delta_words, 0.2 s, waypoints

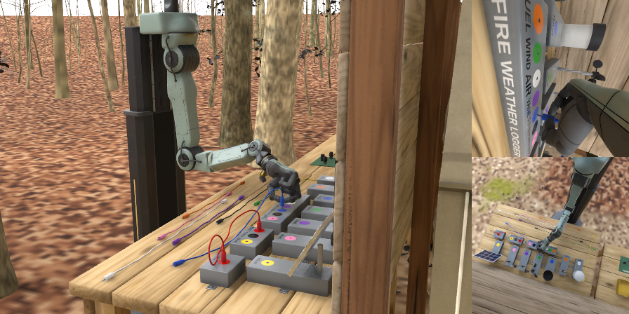R 152 546 1665, -22 52 -83, 96 -1 -27, 1, tips 22 41 129, 24 67 131, 8 54 76, -14 51 68. Base. Camera 625, 0 23 97, 100 2 0

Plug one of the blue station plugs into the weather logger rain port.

R down 5 close 1t501505498i501494497m500500500r500501500
